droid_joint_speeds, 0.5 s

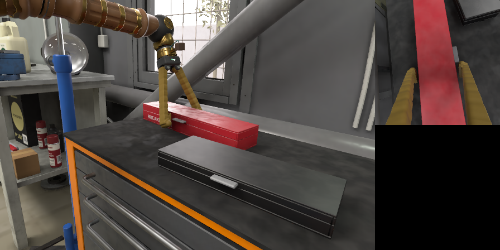R joints 1 65 31 -25 87 -83, 1214 -143 888, -4 -41 -91, -100 9 0, 132. Camera 628 -660 1106, 73 62 -29, 66 -75 4

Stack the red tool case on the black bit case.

[0.00, -0.01, 0.03, 0.00, -0.03, 0.01, 0.27]
